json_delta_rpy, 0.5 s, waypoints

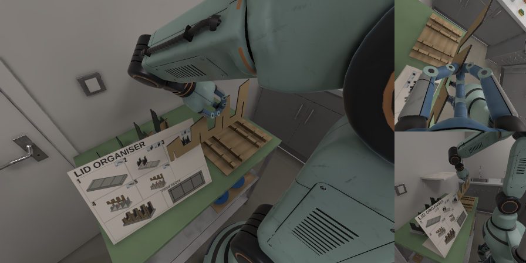R 297 -161 369, -11 -70 -70, -99 8 8, 0, tips 0 -10 145, 5 3 145, -4 3 146. Base. Camera 30 157 685, 53 -46 -72, -65 -76 0

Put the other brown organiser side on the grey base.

{"arm": {"position": {"x": 118.5, "y": 151.3, "z": 39.1}, "rotation": {"roll": 0.2, "pitch": -0.7, "yaw": 2.5}, "grip": 0.31, "thumb": {"thumb_x": 0.0, "thumb_y": 30.2, "thumb_z": -22.0}, "index": {"index_x": -35.1, "index_y": -19.9, "index_z": -38.1}, "middle": {"middle_x": 36.2, "middle_y": -21.1, "middle_z": -40.3}}}
